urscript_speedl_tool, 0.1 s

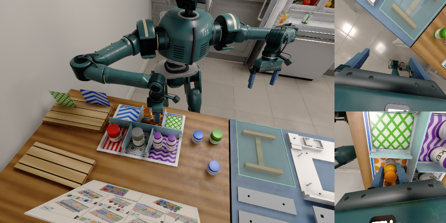R -27 650 490, -1 100 -1, 7 -1 -100, 33. L 469 525 596, 7 95 -29, -97 0 -23, 110. Base. Camera 710, 3 78 62, 100 -3 0

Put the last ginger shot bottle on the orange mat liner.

speedl(in_tool([0.000, 0.000, 0.000, 0.00, 0.00, 0.00]), a=5) # right
rq_move(147) # right
speedl(in_tool([0.000, 0.000, 0.000, 0.00, 0.00, 0.00]), a=5) # left
rq_move(0) # left
set_base([0.000, 0.000, 0.00])
